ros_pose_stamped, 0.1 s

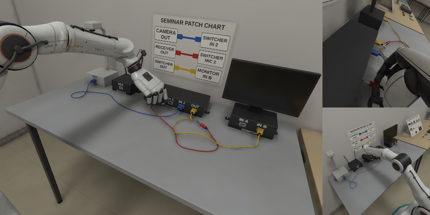R 793 -85 24, 22 2 -98, -1 -100 -2, 0, tips 25 52 154, 27 81 156, 9 64 89, -14 61 79, -31 60 72. Base. Camera 155 -515 467, 73 45 -51, 56 -83 6
pose: {position: {x: 0.7930, y: -0.0849, z: 0.0241}, orientation: {x: -0.994, y: 0.006, z: -0.108, w: 0.011}}
gripper: {position: 0.0000}
thumb: {thumb_x: 0.0251, thumb_y: 0.0522, thumb_z: 0.1541}
index: {index_x: 0.0265, index_y: 0.0807, index_z: 0.1562}
middle: {middle_x: 0.0094, middle_y: 0.0636, middle_z: 0.0889}
ring: {ring_x: -0.0140, ring_y: 0.0611, ring_z: 0.0794}
little: {little_x: -0.0313, little_y: 0.0598, little_z: 0.0725}
base: {forward: 0.0000, left: 0.0000, turn_left: 0.000}

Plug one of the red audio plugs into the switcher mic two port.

pose: {position: {x: 0.7958, y: -0.0837, z: 0.0252}, orientation: {x: -0.994, y: 0.005, z: -0.108, w: 0.010}}
thumb: {thumb_x: 0.0271, thumb_y: 0.0702, thumb_z: 0.1451}
index: {index_x: 0.0295, index_y: 0.0627, index_z: 0.1462}
middle: {middle_x: 0.0094, middle_y: 0.0636, middle_z: 0.0899}
ring: {ring_x: -0.0150, ring_y: 0.0611, ring_z: 0.0804}
little: {little_x: -0.0303, little_y: 0.0587, little_z: 0.0725}
base: {forward: 0.0001, left: 0.0000, turn_left: 0.000}
